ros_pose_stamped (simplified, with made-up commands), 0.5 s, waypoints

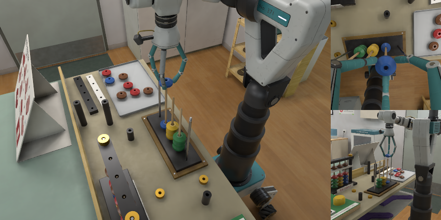R 335 -112 250, 0 0 -100, -58 -81 0, 40, tips 0 -27 198, 23 13 199, -23 13 199. Base. Camera 607 465 765, -30 -63 -71, -91 42 0
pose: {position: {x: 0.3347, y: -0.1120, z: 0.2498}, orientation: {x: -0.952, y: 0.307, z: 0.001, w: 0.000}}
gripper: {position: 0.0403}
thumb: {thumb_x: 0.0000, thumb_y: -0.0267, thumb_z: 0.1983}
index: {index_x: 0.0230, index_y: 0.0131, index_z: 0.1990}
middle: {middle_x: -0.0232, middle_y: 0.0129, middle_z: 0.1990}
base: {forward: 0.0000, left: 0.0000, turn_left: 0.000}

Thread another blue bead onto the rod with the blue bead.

pose: {position: {x: 0.3353, y: -0.1111, z: 0.1681}, orientation: {x: -0.952, y: 0.307, z: 0.002, w: -0.004}}
gripper: {position: 0.0256}
thumb: {thumb_x: 0.0000, thumb_y: -0.0154, thumb_z: 0.1953}
index: {index_x: 0.0064, index_y: 0.0036, index_z: 0.1937}
middle: {middle_x: -0.0069, middle_y: 0.0024, middle_z: 0.1940}
base: {forward: 0.0000, left: 0.0002, turn_left: 0.000}
